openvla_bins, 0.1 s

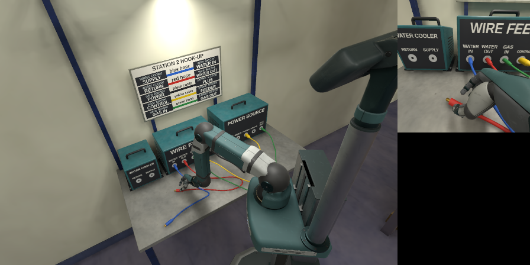R -114 347 1373, -55 72 42, -16 -58 80, 16, tips 16 25 124, 16 69 125, 6 43 74. Base. Camera 1977, -10 -80 -59

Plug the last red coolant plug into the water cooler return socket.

128 133 132 128 128 128 45 128 128 128 128 128 128 128 128 128 128 128 128
